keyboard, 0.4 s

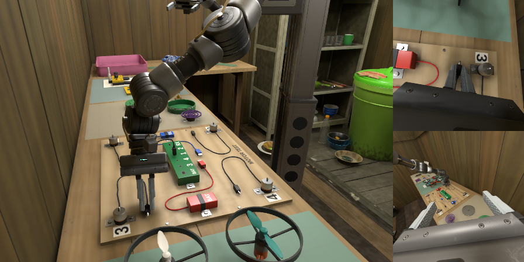R -75 9 1395, -31 25 -92, -95 -7 30, 110. L -118 429 518, 9 82 -56, -98 -1 -17, 12. Base. Camera 449, 0 41 91, 100 0 0

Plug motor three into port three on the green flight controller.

L> d1 r28 w7 i7 q10 j12 x12
